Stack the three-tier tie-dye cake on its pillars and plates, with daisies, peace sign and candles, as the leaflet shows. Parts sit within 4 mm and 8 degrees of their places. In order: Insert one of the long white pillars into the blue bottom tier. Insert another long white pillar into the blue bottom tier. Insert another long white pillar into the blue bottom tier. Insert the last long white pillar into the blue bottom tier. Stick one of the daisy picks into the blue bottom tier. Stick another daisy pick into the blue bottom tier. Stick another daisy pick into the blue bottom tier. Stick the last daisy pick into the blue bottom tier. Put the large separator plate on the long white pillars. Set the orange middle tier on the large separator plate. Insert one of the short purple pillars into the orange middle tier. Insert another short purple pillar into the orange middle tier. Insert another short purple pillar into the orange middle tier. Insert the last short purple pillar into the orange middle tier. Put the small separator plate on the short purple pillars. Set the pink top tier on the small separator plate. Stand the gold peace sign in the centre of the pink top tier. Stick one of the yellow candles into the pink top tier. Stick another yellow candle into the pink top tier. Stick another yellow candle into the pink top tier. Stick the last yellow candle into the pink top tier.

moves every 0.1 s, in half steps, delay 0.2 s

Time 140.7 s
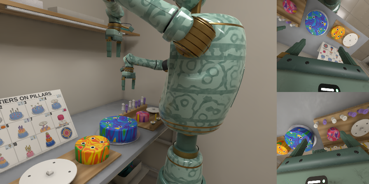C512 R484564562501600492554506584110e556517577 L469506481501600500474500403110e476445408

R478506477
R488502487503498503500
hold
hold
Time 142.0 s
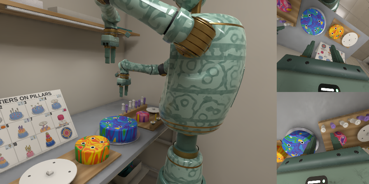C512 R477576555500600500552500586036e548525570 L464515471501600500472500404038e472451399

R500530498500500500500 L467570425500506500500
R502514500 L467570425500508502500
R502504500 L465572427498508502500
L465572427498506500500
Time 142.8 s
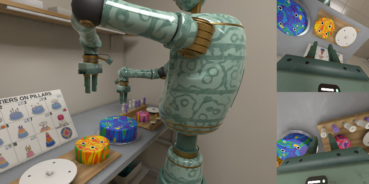C512 R477587555500600500551500586036e548530567 L449547439501600500462500407036e467473371

L468574430500506500500
L466576429500506500500
L468574432500506502500
L468576432500506502500
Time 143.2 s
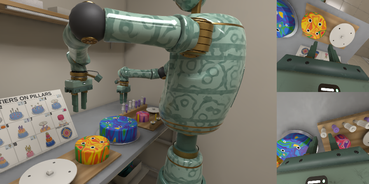C512 R477587555500600500551500586036e548530567 L441564423501600500458500409036e470484361

L468576432500506502500
L468576433500506502500
L468578433500506500500
L471574438502506500500
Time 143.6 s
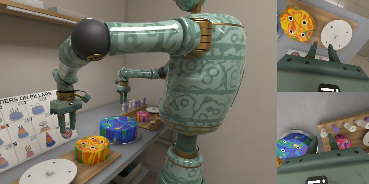C512 R477587555500600500551500586036e548530567 L434581408501600500453500411036e473494356

L471570445502506502500
L478554460500504502500
L487538475
L494518490
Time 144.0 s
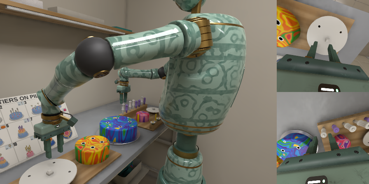C512 R477587555500600500551500586036e548530567 L427598394501600500449501414036e475504356

hold
L500498502
hold
R500502500
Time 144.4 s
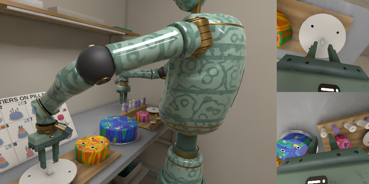C512 R477587555500600500551500586036e548530567 L425603391501600500449500414036e475507357

R501516504
R501532506
R499536504
R500534502
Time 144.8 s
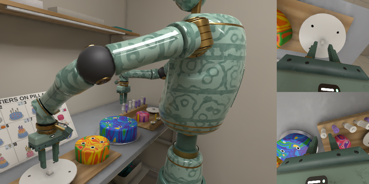C512 R477589556501600500551500586036e548530566 L425603391500600500449500414036e475507357

R502520500502500502500
hold
R502500500
hold
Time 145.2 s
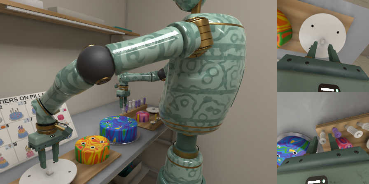C512 R477596556500600500551500586036e549533564 L425603391500600500449500414036e475507357

R500500500500500500464
hold
hold
hold
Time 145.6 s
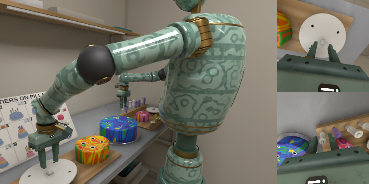C512 R477596556500600500551500586028e549533564 L425603391500600500449500414036e475507357

R500494500
R500474500
R500450500e500488510
R502430500
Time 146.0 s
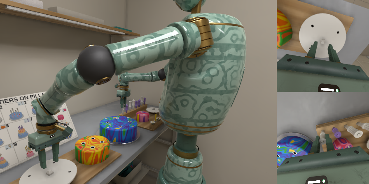C512 R477595556500600500551500586019e549533564 L425603391500600500449500414036e475507357

R500418498
R496412489
R493412474
R488424450
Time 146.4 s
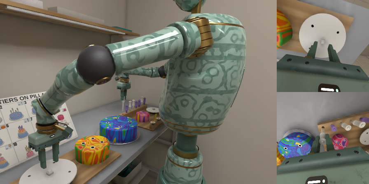C512 R477579556499600500551500586019e549528568 L425603391500600500449500414036e475507357

R481438430
R476456415
R475474409
R476488405e444504459
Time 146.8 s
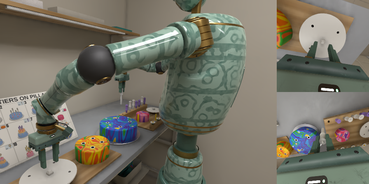C512 R474564544499600501551500586019e542521569 L425603391500600500449500414036e475507357

R476500405498500500500e447512452
R475512407e450514448
R475518409e453518445
R475524409e456522437
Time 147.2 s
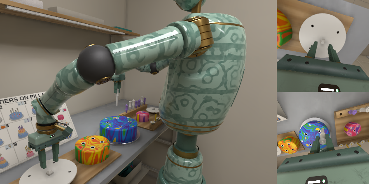C512 R468563523500600500551500586019e530521561 L425603391500600500449500414036e475507357

R477530409
R479534418
R481538428
R487532448
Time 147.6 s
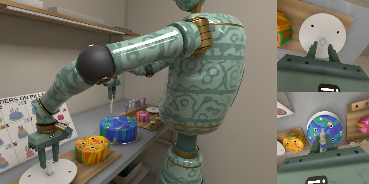C512 R462569504501600500551499586019e520525548 L425603391500600500449500414036e475507357

R493522468
R497512485
hold
hold
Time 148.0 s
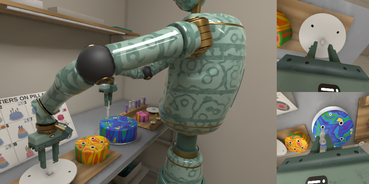C512 R459575494500600500551500586019e516529538 L425603391500600500449500414036e475507357

R502500500500502500500
hold
hold
R499510504
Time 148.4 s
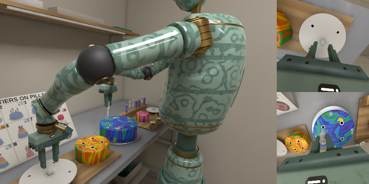C512 R460575493500600500552500586019e516529537 L425603391500600500449500414036e475507357

R501520506
R501522504
R502524502e510518492
R500534500
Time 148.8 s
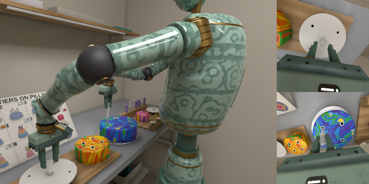C512 R460578494501600500552500586019e517530537 L425603391500600500449500414036e475507357

R500548500
R500556498
R502558500
R502548500
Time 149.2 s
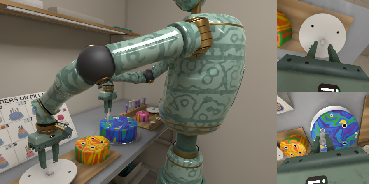C512 R459587494501600500552499586019e519534534 L425603391500600500449500414036e475507357

R500532500500498502500
R502516498
hold
hold
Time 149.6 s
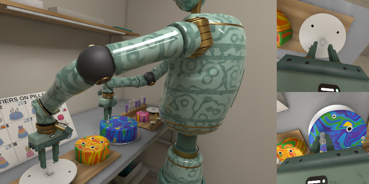C512 R459597494500600500551500586019e521537532 L425603391500600500449500414036e475507357

R500498500
R500498500500500500517
hold
hold
hold
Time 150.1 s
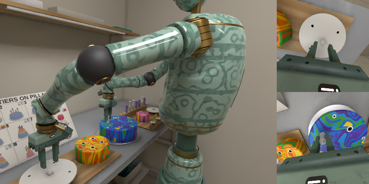C512 R459597494500600500551500586023e521538532 L425603391500600500449500414036e475507357

hold
R502488500
R502474500
R500462500
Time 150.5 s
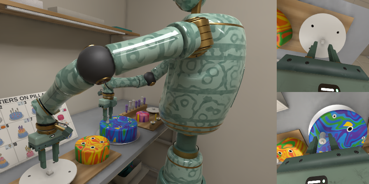C512 R460597494500600500551500586036e521538532 L425603391500600500449500414036e475507357

R502454502
R505440513
R512430531
R522438560
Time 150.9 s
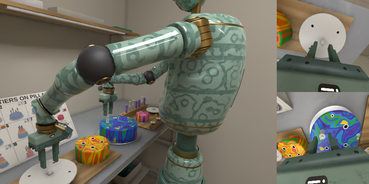C512 R460587495500600500551500586036e520536534 L425603391500600500449500414036e475507357

R531452585
R536472596
R537486600e553490567
R537500600e559496558
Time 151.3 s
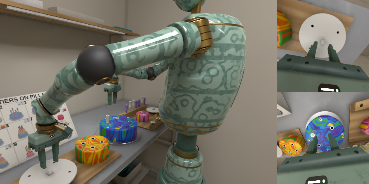C512 R465575509499600500551500586036e523530547 L425603391500600500449500414036e475507357

R536510604e564494555
R536514604e563494549
R539516603
R539516601
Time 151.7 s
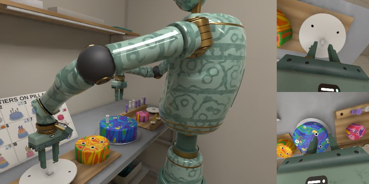C512 R473576531499600500551500586036e536529560 L425603391500600500449500414036e475507357

R537516602
R537518600
R537520600
R534520596
